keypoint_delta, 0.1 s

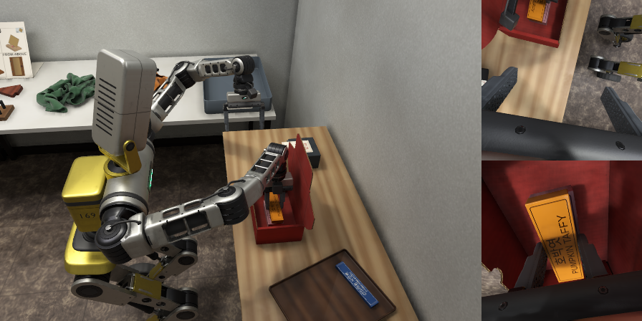R 128 932 794, 2 98 -21, 99 0 10, 39. L 20 726 976, 4 94 -34, -99 0 -11, 110. Base. Camera 993, 1 67 74, 100 -1 0

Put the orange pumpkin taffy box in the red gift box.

R500515500510500502491500500 L500500500 B500500500
